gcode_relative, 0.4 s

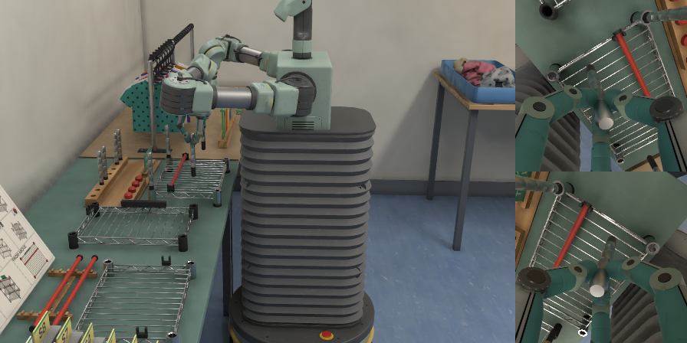R 380 -184 226, 17 0 -99, -99 0 -17, 10, tips 0 -13 145, 12 7 145, -10 6 145. L 378 102 226, 17 0 -99, 99 0 17, 10, tips 0 12 145, 11 -6 145, -12 -7 145. Base. Camera 82 2046 850, 4 -94 -35, -100 -4 0

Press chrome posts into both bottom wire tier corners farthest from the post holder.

T1 G91 G1 X0.0 Y0.0 Z0.0 A0.0 B0.0 C0.0 S9.3
T1 M100 (index) 0.9 -1.4 1.1
T2 G91 G1 X0.0 Y0.0 Z0.0 A0.0 B0.0 C0.0 S10.8
